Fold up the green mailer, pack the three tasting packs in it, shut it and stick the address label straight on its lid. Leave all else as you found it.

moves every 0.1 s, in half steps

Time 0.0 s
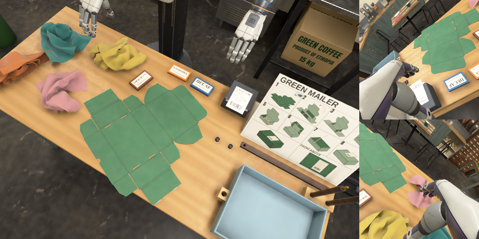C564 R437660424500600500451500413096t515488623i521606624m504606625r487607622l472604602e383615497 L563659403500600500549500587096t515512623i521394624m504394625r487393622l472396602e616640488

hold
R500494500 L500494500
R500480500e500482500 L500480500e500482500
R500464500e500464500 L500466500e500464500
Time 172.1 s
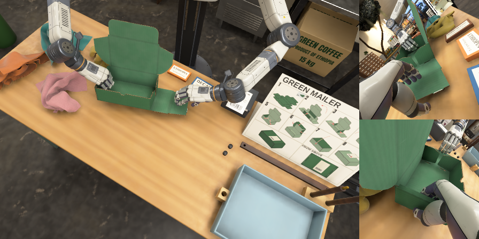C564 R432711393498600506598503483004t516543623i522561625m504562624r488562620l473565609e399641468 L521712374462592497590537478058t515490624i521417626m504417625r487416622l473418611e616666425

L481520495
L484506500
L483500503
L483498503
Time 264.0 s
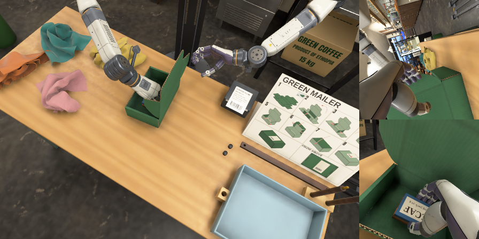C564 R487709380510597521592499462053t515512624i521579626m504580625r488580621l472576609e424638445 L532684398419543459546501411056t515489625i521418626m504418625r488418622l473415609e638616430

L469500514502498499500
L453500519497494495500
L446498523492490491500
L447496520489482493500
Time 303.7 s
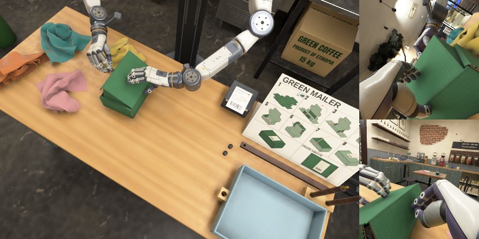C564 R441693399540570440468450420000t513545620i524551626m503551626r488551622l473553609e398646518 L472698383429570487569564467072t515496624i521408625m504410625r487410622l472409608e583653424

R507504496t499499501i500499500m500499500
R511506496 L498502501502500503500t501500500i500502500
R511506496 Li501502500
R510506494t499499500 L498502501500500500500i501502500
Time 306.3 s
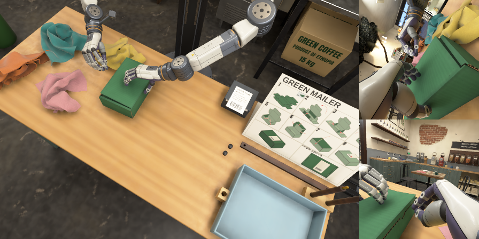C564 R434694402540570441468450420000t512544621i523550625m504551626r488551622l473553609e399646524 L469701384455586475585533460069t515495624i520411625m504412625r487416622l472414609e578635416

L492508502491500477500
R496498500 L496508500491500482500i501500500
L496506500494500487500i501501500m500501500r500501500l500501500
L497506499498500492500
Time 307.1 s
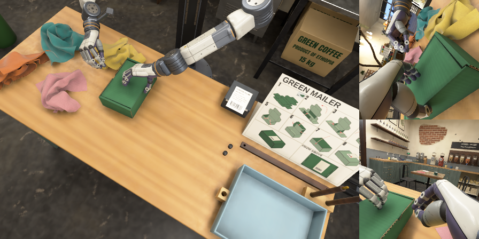C564 R433692403540570440468450420000t512544621i523550625m503551626r488551622l473553609e399645525 L469702385466589470589519458069t515495624i520411625m504412625r487414622l472413609e572626415

Lr500499500l500499500
Lt500499500r500499500l500497499
R497502499i499498499 Lt500496500i501502501m500501500
Lt500492500i501504501m500502500
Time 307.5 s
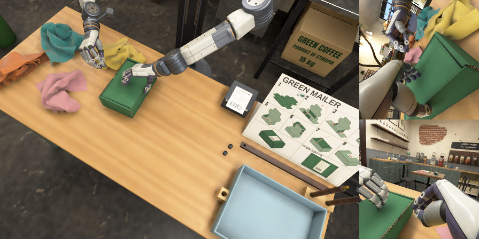C564 R433692403540570440468450420000t512544621i522550625m503551626r488551622l473553609e399645525 L469702385466589470589519458069t515494625i520410625m504411625r487410622l472408608e572626415

Li501505501m500504500r500507500l500507501
Li501505500
Lt500496500i501504500
R498500497 L499508498t500498500i501503500
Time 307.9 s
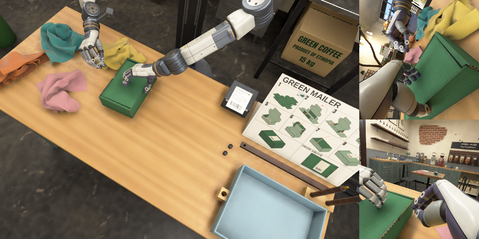C564 R433692403540570440468450420000t512544621i522550625m503551626r488551622l473553609e399645525 L469702385466589470589519458066t515493625i520410625m504414625r487417622l472416609e572626415

R498482497e489480497 L509488495m500499500
R497458499e477452493 L522462489t500499499
R500444500e469432488 L535442481t500502500i501500500m500497500r500492500l500496500
R503442501e472428484 L544442480t500504500i500498500m500497500l501495500
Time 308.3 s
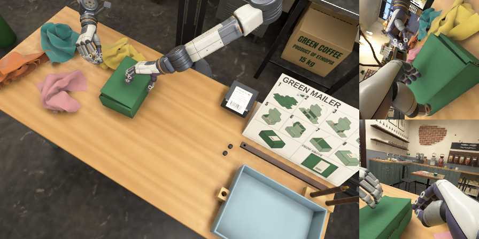C564 R432684403540570440468450420000t512544621i522550625m503551626r488551622l473553609e395636523 L474694382467589469589518458066t515493625i521412625m504412625r487413622l472413609e576619413

R503460501e482450490 L550448479
R502484499e492478495 L549450477l500498500
Re498498501 L532466483m500499500l499498499
L512486493
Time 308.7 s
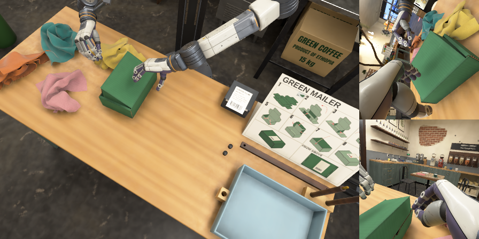C564 R433680402540570441468450420000t512544621i522550625m503551626r488551622l473553609e392630522 L482686378467589469589518458070t515496625i521411625m504411625r487410622l473411609e585612412

hold
hold
hold
hold
R501500502
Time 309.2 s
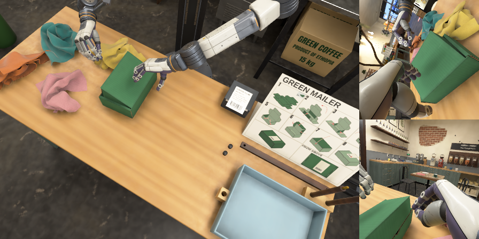C564 R433680402540570440468450420000t512544621i522550625m503551626r488551622l473553609e393630522 L482685378467589470589518458070t515496625i521411625m504410625r487410622l473412609e585612412

hold
R501498502
hold
hold
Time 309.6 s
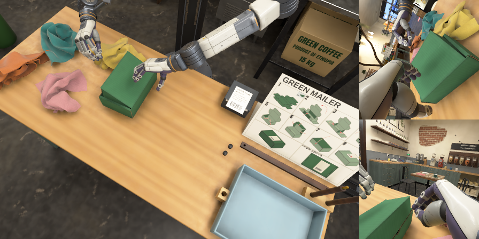C564 R433680403540570440468450420000t512544621i522550625m503551626r488551622l473553609e392630522 L482685378467589470589518458070t515496625i521411625m504410625r487410622l473412609e585612412

hold
R503506498491488505500t499499500i500499500m500499500r500501500l500501500 L497504502505500509500t500511500i500489500m500490500r500490500l499488495
R504514495485478509500t499492501i501505501m499506500r499507501l499507501 L494508501510500520500t500514499i500485499m500486500r500486500l500488495
R503522498482474513500t499483502i500514502m500513501r500511500l499514501e595668552 L495510503512502523500m500488500
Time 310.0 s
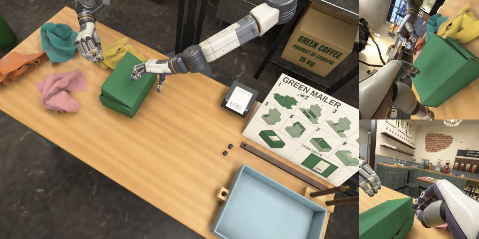C564 R434682402543568440479443421000t512540622i523552626m503554626r487555622l472557610e398642527 L481686379459588474587528459094t515507624i521398625m504399626r487398622l473403606e588618412

R503520501482474513500t499480502i500514501m500515501r500514500l500512500e614664534 L494508501513502525500t500505499l499493497
R504518502481472511500t501486501i499514500m501512500r501509499l500508500e607632508 L494510501513502525500i500499500l499494497
R505516501481472511500i499508499m500507499r500509500l501507499 L494512501514500524500l499496498
R505516501481472511500t502498500m500504499l500505500 L494510501513500522500
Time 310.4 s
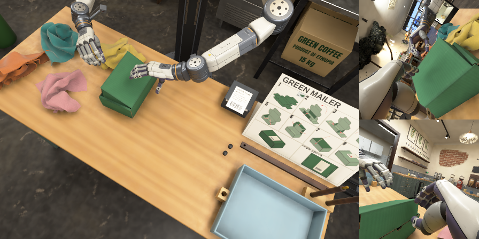C564 R435685402549564440500432427030t512523623i522568626m503569626r488568621l473570609e418669529 L479688380445582483580546462096t515510624i521396625m504396625r487396622l472397603e590632415

R505516501481472511500 L494510501513500525500
R504514500480472510500t501500501 L492510502513502525500
R504514500481472511500t501501501 L494512501513502525500
R502516499481472511500 L492510502513500525500
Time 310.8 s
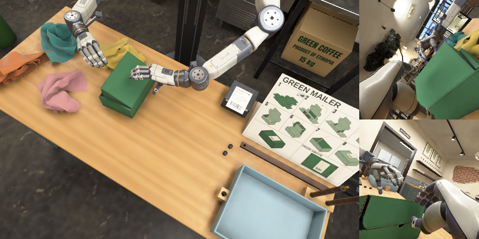C564 R436688403555560442520423440031t513523624i521569626m503570626r487570622l472572609e425677522 L478690380431572491570563467096t515510624i521396625m504396625r487396622l472397603e588644420

R502516499481472511500 L492512502512500523500
R503516498481472511500t501500500m501500500 L492510502513502522500
R502516496481472511500 L493510504514502524500
R501518495483472510500 L493512504513500525500
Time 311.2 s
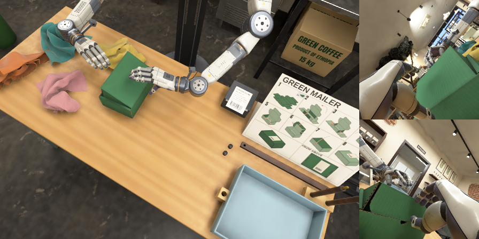C564 R437691402562557446537418457031t514524624i521569626m504570626r487570622l472572609e425678512 L476691381419559498557577473096t515510624i521396625m504396625r487396622l472397603e583653424

R501518495483472510500 L490512503511500522500
R500516493481472511500 L483510506508500514500
R502516492483474510500 L477508509
R514514489489484504500 L484506508500500500500
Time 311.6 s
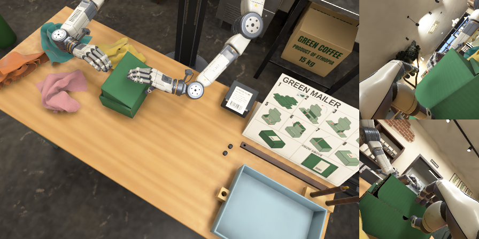C564 R437694401567555450549417474031t514524624i521569626m504570626r487570622l472572609e424677500 L472693383415552501551583477096t515510624i521396625m504396625r487396622l472397603e576657428

R528510488496494500500
R529502490e506504494
R521492492500500500500
R515484493
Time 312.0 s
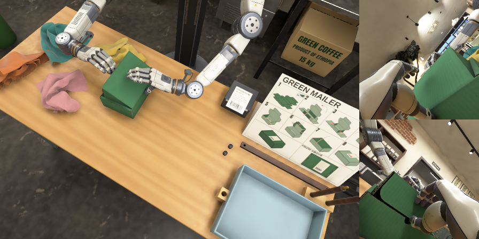C564 R442694399569554451550416478030t514524624i521568625m504570626r487570622l472572609e425677498 L472693383415553501551583477096t514511623i521396625m504396625r487396622l472397603e575657428

R511482496i500502500
R500480500
R485482507
R468484512 Lt501498501
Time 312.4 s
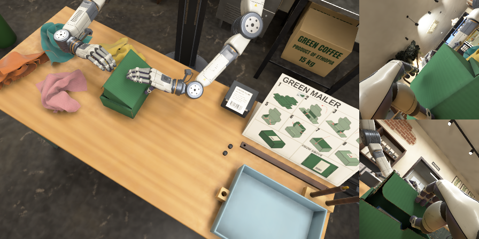C564 R442691399569554451550416477031t514524624i521570626m504570626r487570622l472572609e425677499 L472693383415553501551583477096t514511623i521396625m504396625r487396622l472397603e575657428

R461488517
R474494511i500499500
R490498503 Lt501498501
hold
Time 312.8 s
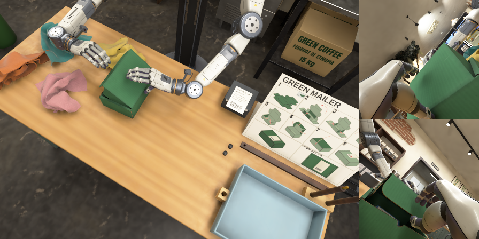C564 R437689401569554451550416477031t514524624i521569626m504570626r487570622l472572609e422676500 L472693383415553501551583477096t515510624i521396625m504396625r487396622l472397603e575657428

hold
R502498499500498496500t501497500i500504500m500503500r500504500l500504500 Lt501499500
R505496497499496494500t501494500i500506500m500506500r500506500l500506500
R507496496498496492500t500494500i500506500r500506500l500506500
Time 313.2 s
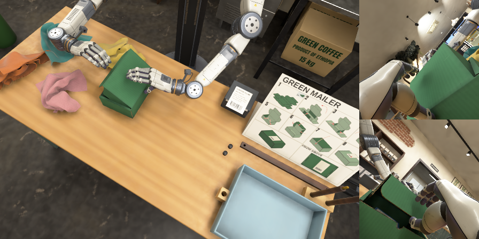C564 R437688401571551452547415479039t515520624i521574626m504574626r487574622l472576610e423676499 L472693383415553501551583477096t515510624i521396625m504396625r487396622l472397603e575657428

R507496496499496491500t500495500i500505500m500505500r500505500l500505500 Lt501500500
R505496497499496491500t500495500i500505500m500505500r500505500l500505500
R505496497499496491500t500495500i500505500r500505500l500505500 L500500500
R506498494499496494500t500494500i500506500m500506500r500506500l500505500 Lt499500500
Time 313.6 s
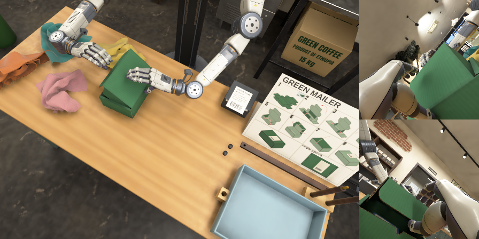C564 R439688400576546454542411481051t515514624i521580626m504580626r487581622l472583610e424676496 L472693383415553501551583477096t516510624i521396625m504396625r487396622l472397603e575657428

R506498494499496494500l500504500
R504494495499496491500t500494500i500506500m500506500r500506500l501503500
R505496497499496491500t500495500l500504500
R505496497498496492500t500493500i500506500m500506500r500506500l500506499
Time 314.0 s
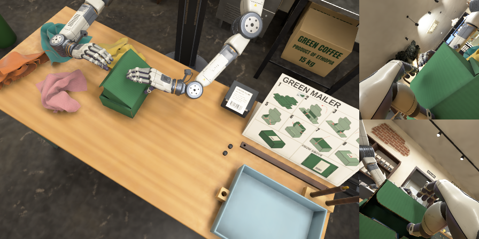C564 R440687399579541455538409483064t515507624i521586626m504586626r487587622l473589609e425677493 L472693383415553501551583477096t515510623i521396625m504396625r487396622l472397603e575657428

R509498495498496492500 L500500500501500502500
R519504489499496494500 L503500498503500505500
R530510484500498496500t500501500i500499500m500499500r500499500l500499500 L507500496504500511500
R528508485500500496500e512506493 L510500497507500515500
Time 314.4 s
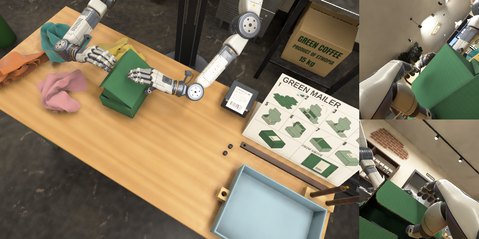C564 R445687397582537457534407485070t515504624i521589626m504589626r487590622l473589609e428678489 L473693383412548502546586479096t515510623i521396625m504396625r487396622l472397603e573658429

R520500490499500494500t500506500i500496500m500495500r500495500l500497500 L508500498507502515500
R509486495496500493500i500496500 L509498495507500515500
R503478498494500490500t500505500i500498500m500499499r500494500l499499499 L507498496506500513500
R502476499494500487500t501516499i499492500m500496499r500495500l499498499
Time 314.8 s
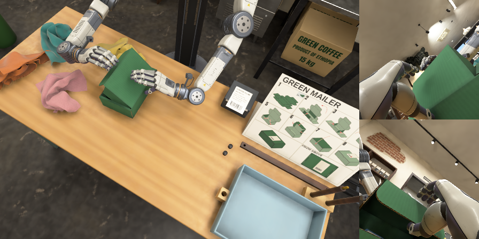C564 R446684396584531456528405488060t515510624i521585626m504585625r487584622l474583611e430679488 L474693382408539504538591483096t515510623i521396625m504396625r487396622l472397603e567658430

R504476500494500487500t500505500i500496500m500495500r500495500l499497498
R506474499494500487500t500504500i500496499r500495500l499496498
R508474498494500487500t500502501i500495500m500491501r500495500l499496499
R507476496494500487500t500503500m500495500r500495500l499495500
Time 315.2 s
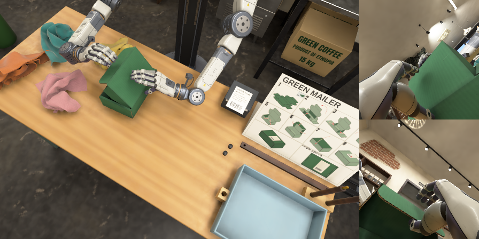C564 R448678395587521455519402491045t515518625i521578625m504577626r487578622l473578609e432680488 L474693382408539504538591483096t515510623i521396625m504396625r487396622l472397603e566658431

R509478495497500490500t500509500i500490500m500490500r500495500l500494500
R511476496496500493500t500504500i500495500m500494500r500495500l500495500
R512476497497500495500t500509500i500490500m500494500r500489500l500495500
R508488498497500495500t500504500i500495500m500494500r500495500l500495500
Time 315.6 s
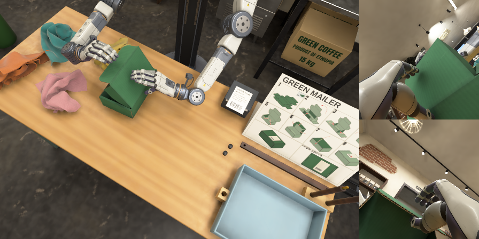C564 R450673394587516454514401494029t515525625i521568626m504569626r487568622l472571609e434681487 L474693382408539504538591483096t515510623i521396625m504396625r487396622l472397603e566658431

R502500499t500509500i500494500m500494500r500494500l500495500
R498508501501500497500t500497500i500494500m500494500r500494500l500495500
R498508501t500496500m500494500l500495500
R498508501i500494500m500494500r500494500l500495500
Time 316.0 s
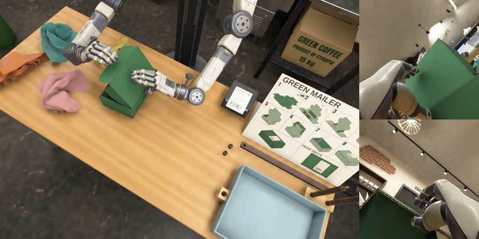C564 R450675394588514454513401494022t515524625i521561626m504561626r487562622l472565609e435681487 L474693382408539504538591483096t515510623i521396625m504396625r487396622l472397603e566658431

R498508501i500494500m500494500r500494500l500495500
Rt501510499i500496499m500498499l500495500
Rt502522495i500492497m500496498l500496500
Rt500504499i500498499m500499499r500497500l500495500
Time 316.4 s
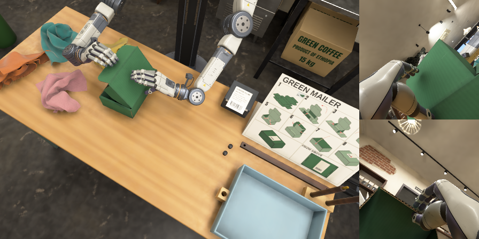C564 R450676394588514454513401494004t516536623i521554624m504556624r487557622l472559609e435681487 L474693382408539504538591483096t515510623i521396625m504396625r487396622l472397603e566658431

R500500500t500506498i500495499m500497499r500494500l500494500
Rt501513495i499491497m500495498
R500502500t503528487i499484493m500491496l500497500
Rt503525488i499485493r500498499l500498500
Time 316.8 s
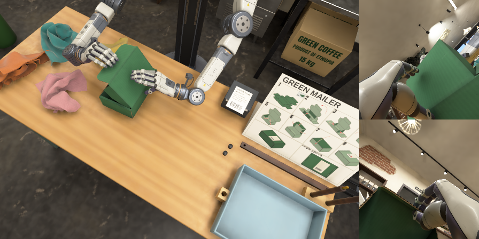C564 R450676394588514454513401494000t516538622i524552624m504552623r487552622l472553609e435681487 L474693382408539504538591483096t515510623i521396625m504396625r487396622l472397603e566658431

Rt503525489i498483493m500492498r501493497l500497500
Rl500497500
Rt501526488i495482492m501492497l500497500
Rt503528487i500481491m502490496 L500500500501500502500
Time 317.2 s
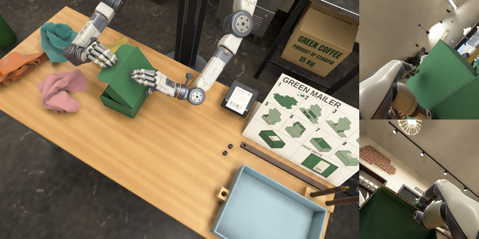C564 R450676395588514454513401495000t516537622i519551625m504551624r487550622l472550609e435681487 L474692382408539504538591483096t514510623i521396625m504396625r487396622l472397603e566658431

R501502497500500500500 Lt501500500
hold
hold
hold
L494502501497500490500
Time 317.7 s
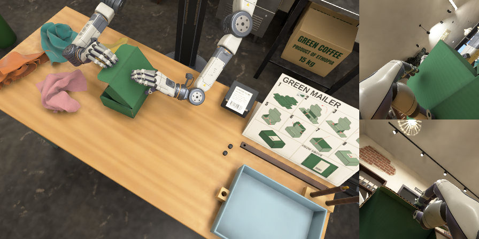C564 R449676395588513454512401495000t516537623i521550625m506551625r487550622l472549609e436681486 L474692382408538504537591483096t514511623i521396625m504396625r487396622l472397603e566658431

R498502501502500503500 L490502503492500484500
R493506504505500509500 L491502505490500480500t502499500e545488482
R485510507507500515500 L490502506491500477500e538484482
R481512507509500518500 L487504506490500476500e532482483
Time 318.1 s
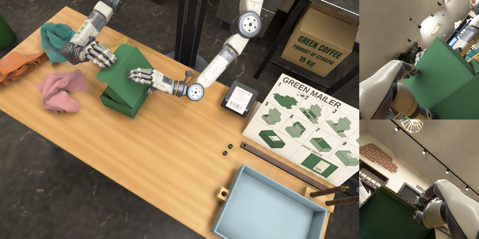C564 R448677395587519454517402493000t516537623i521550625m506551625r487550622l472549609e433680487 L473693383414551501550584477096t515510623i521396625m504396625r487396622l472397603e574656428

R479514508511500522500 L487504506490500476500t501499500
R481516507512502523500t502528486r501496499e464484522 L489504504489500474500t502497501
R482516509512500523500 L489506504488500477500t502496501
R484516508511500522500 L489506504489500478500t502496501
